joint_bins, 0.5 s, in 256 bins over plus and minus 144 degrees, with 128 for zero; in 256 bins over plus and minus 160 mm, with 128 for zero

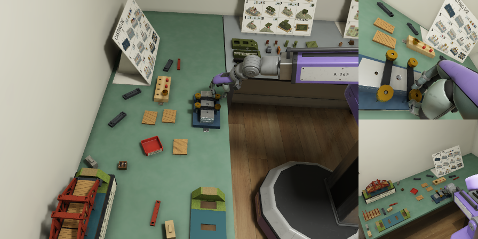R joints 12 76 25 -13 -42 22, 635 -140 81, -1 1 -100, 89 -46 -1, 18, tips 15 32 121, 24 64 122, 6 65 122, -8 29 64, -17 31 57. Torso joints 702. Base. Camera 757 807 975, 3 -66 -75, -100 -7 2

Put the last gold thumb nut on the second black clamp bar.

121 130 194 112 95 184 7 128 128 128 128 128 128 128 128 128 128 128 128 128 128 128 128 128 128 128
